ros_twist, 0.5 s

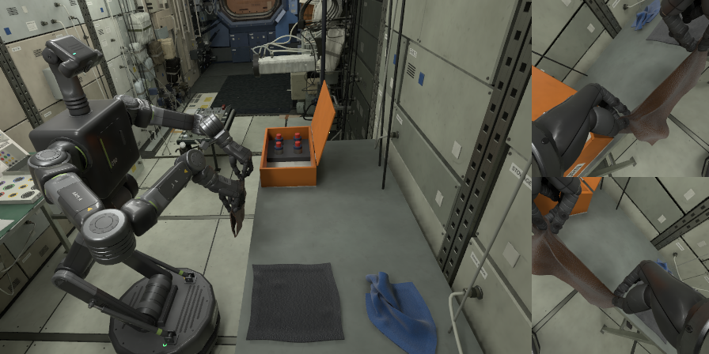R 475 -107 152, 0 0 -100, 98 22 -1, 1, tips 13 33 126, 17 49 125, 7 49 126, -10 43 56, -22 42 51. L 480 83 151, 0 1 -100, -97 26 0, 0, tips 17 -36 125, 26 -50 126, 2 -50 125, -10 -43 56, -22 -42 51. Base. Camera 687 -907 797, -10 83 -55, 99 7 -7

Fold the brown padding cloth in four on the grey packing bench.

right_twist: {linear: {x: 0.000, y: 0.000, z: 0.000}, angular: {x: 0.00, y: 0.00, z: 0.00}}
right_gripper: {position: 0.000}
right_thumb: {thumb_x: 0.000, thumb_y: 0.000, thumb_z: 0.000}
right_index: {index_x: 0.000, index_y: 0.000, index_z: 0.000}
right_middle: {middle_x: 0.000, middle_y: 0.000, middle_z: 0.000}
right_ring: {ring_x: 0.000, ring_y: 0.000, ring_z: 0.000}
right_little: {little_x: 0.000, little_y: 0.000, little_z: 0.000}
left_twist: {linear: {x: 0.000, y: 0.000, z: 0.000}, angular: {x: 0.00, y: 0.00, z: 0.00}}
left_gripper: {position: 0.000}
left_thumb: {thumb_x: 0.000, thumb_y: 0.000, thumb_z: 0.000}
left_index: {index_x: 0.000, index_y: 0.000, index_z: 0.000}
left_middle: {middle_x: 0.000, middle_y: 0.000, middle_z: 0.000}
left_ring: {ring_x: 0.000, ring_y: 0.000, ring_z: 0.000}
left_little: {little_x: 0.000, little_y: 0.000, little_z: 0.000}
cmd_vel: {linear: {x: 0.000, y: 0.000}, angular: {z: 0.000}}
